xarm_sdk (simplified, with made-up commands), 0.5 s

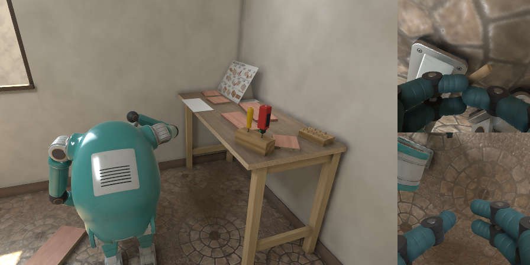R 345 -101 569, -12 6 -99, 92 39 -9, 14, tips 0 -16 145, 12 15 146, -12 15 147. L 153 70 99, -44 -3 -90, 40 -90 -17, 0, tips 0 7 128, 12 -4 130, -12 -4 130. Base. Camera -1079 -56 1325, 87 -29 -41, -31 -95 1
right.set_servo_cartesian([344.8, -101.4, 568.7, -174.9, -5.8, 112.4])
right.set_gripper_position(95)
right.move_thumb(0.0, -16.3, 145.2)
right.move_index(11.5, 14.8, 146.5)
right.move_middle(-11.5, 14.9, 146.8)
left.set_servo_cartesian([153.3, 70.4, 99.4, -169.2, 23.9, 28.7])
left.set_gripper_position(0)
left.move_thumb(0.0, 7.2, 128.5)
left.move_index(11.5, -4.3, 130.0)
left.move_middle(-11.5, -4.4, 129.6)
base.move(0.0, 0.0, 0.0)

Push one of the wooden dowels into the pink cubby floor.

right.set_gripper_position(98)
right.move_thumb(0.0, -16.4, 145.2)
right.move_index(11.5, 15.4, 146.9)
right.move_middle(-11.5, 15.4, 146.6)
left.set_servo_cartesian([153.3, 70.4, 104.4, -169.1, 23.9, 28.7])
left.move_thumb(0.0, 5.7, 127.8)
left.move_index(11.5, -2.3, 129.1)
left.move_middle(-11.5, -2.8, 129.7)
base.move(-0.1, 0.0, 0.0)
